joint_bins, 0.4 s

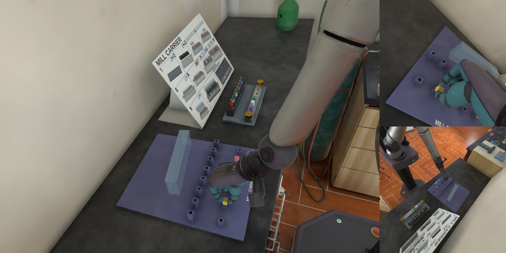R joints -28 42 8 114 63 -23 -41, 481 242 43, 0 0 -100, 99 11 0, 2, tips 15 34 125, 16 59 126, 6 43 74, -10 41 66, -21 39 60. Torso joints 749. Base. Camera 339 593 673, 38 -63 -68, -90 -41 -13

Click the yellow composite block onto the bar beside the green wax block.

127 126 127 128 130 129 126 0 130 138 124 130 119 124 128 128 125 128 128 124 129 129 124 128 128 128 128
